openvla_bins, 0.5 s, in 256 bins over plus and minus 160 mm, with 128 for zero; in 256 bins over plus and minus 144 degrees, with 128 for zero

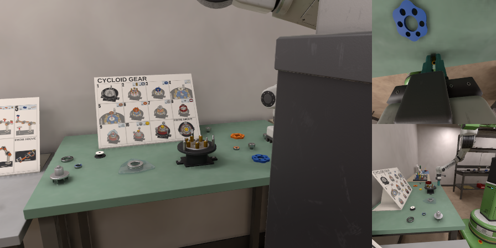R 307 126 887, 2 96 27, 97 -8 23, 12. Base. Camera 389, -1 -96 -28

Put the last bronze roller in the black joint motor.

109 85 122 128 128 128 0 128 128 128
